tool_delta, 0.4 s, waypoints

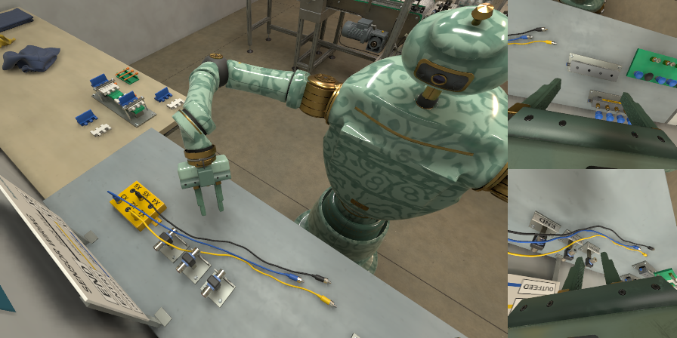R -111 527 288, 10 86 -51, 95 7 30, 32. L 278 418 -36, 0 100 0, 79 0 -61, 110. Base. Camera 1531, -1 79 61, 100 2 0

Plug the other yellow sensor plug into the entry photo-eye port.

R389605559478514465500 L500500500500500500500 B500500500
